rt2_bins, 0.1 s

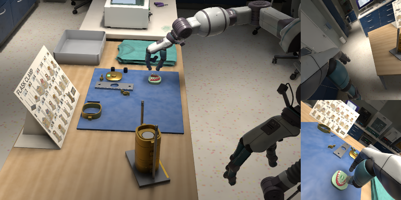R 702 -521 87, 8 0 -100, 100 1 8, 8, tips 21 38 154, 24 78 155, 9 54 93. L 476 491 322, 1 0 -100, -92 -39 -1, 119, tips 22 14 152, 30 -130 154, 6 -130 154. Base. Camera 792 1243 1019, -4 -84 -54, -100 2 4

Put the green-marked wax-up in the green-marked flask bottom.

0 122 131 128 128 128 124 239 128 128 128 128 128 128 128 128 128 128 128 128 128 128 128 0 128 128 128 128 128 128 128 128 128 128 128 128
